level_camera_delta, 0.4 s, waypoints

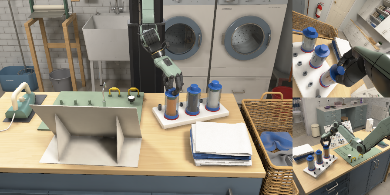R 110 681 1225, 0 100 0, 66 0 -75, 30, tips 18 31 149, 32 80 151, 8 79 150, -13 49 74. Camera 1725, -1 51 86, 100 2 0

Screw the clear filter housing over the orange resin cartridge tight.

R501500500500566500485t503514497i498491498m500495498r500501495
